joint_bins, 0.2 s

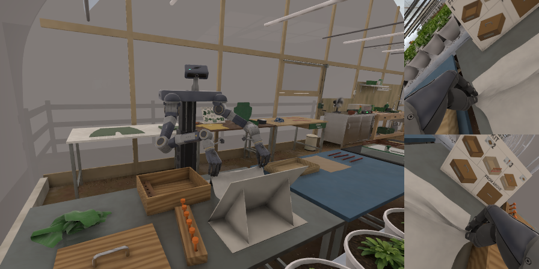R joints 29 48 -64 86 20 -78 41, 585 -126 102, -2 -1 -100, 100 -3 -2, 0, tips 15 36 125, 22 50 126, 4 50 125, -13 47 121, -28 49 109. L joints 47 61 -81 85 39 -65 36, 595 217 103, -1 1 -100, -100 3 1, 0, tips 15 -40 125, 22 -50 126, 3 -48 124, -12 -47 122, -27 -49 109. Torso joints 624. Base. Camera 1497 -720 589, -86 47 -23, 47 88 3

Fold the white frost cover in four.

133 135 129 154 139 101 132 0 128 128 128 128 128 128 128 128 128 128 128 128 128 128 128 138 138 132 155 139 104 136 1 128 127 128 128 128 128 128 128 128 128 128 128 128 128 128 128 128 128 128
